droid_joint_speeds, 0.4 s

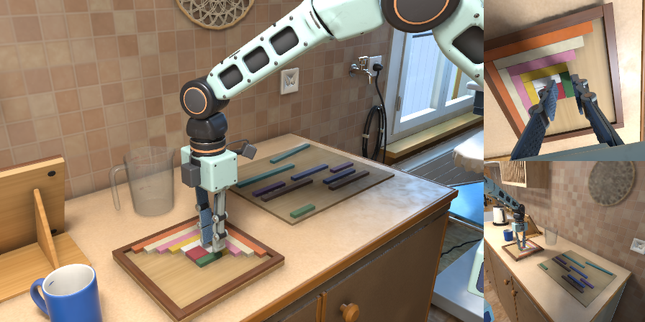R joints -50 48 -30 83 26 56 113, 524 293 64, 0 0 -100, -99 16 0, 26. Torso joints 437. Base. Camera 37 783 513, 59 -71 -39, -77 -64 -1

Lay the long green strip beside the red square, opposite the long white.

[0.17, -0.35, -0.06, 0.52, -0.07, -0.19, -0.34, 0.81, 0.000, 0.000, 0.000, 0.000]
